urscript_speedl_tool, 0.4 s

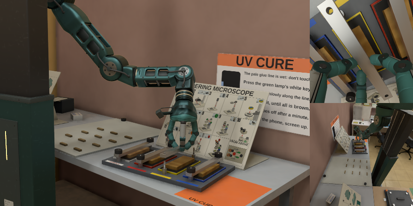R 103 378 1266, 0 100 0, 9 0 100, 22, tips 0 -16 151, 22 13 153, -14 8 150. Base. Camera 467, 0 18 98, 100 -2 0

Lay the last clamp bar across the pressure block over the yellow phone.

speedl(in_tool([-0.006, -0.002, 0.023, -0.09, 0.11, 0.02]), a=5)
rq_move(243)
set_thumb([0.000, 0.000, 0.000])
set_index([0.000, 0.000, 0.000])
set_middle([0.000, 0.000, 0.000])
set_base([0.000, 0.000, 0.000])
